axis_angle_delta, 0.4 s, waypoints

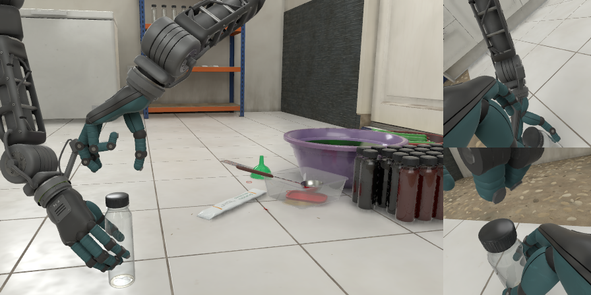R 259 -111 76, 9 69 -71, 96 -26 -13, 46, tips 15 16 125, 21 77 126, 4 76 126, -12 76 122. L 255 -108 228, -1 1 -100, 58 82 0, 59, tips 15 -8 124, 24 -82 126, 6 -82 125, -10 -40 66. Base. Camera 889 -313 380, -81 55 -19, 56 83 0

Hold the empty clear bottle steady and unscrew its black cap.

right position: -0.1 -0.1 0.0; gripper: 2.5; thumb: 0.2 2.9 -0.8; index: 0.0 -1.7 -0.4; middle: 0.0 -0.9 -0.2; ring: 0.0 -0.6 0.0
left position: 0.0 0.0 -2.0; rotation: -0.25 -0.07 -0.97 0.5; gripper: 4.5; thumb: 0.0 -0.8 -0.1; index: 0.0 0.3 0.0; middle: 0.0 0.4 0.0; ring: 0.0 0.0 -0.1
base: 0.0 0.0 0.0
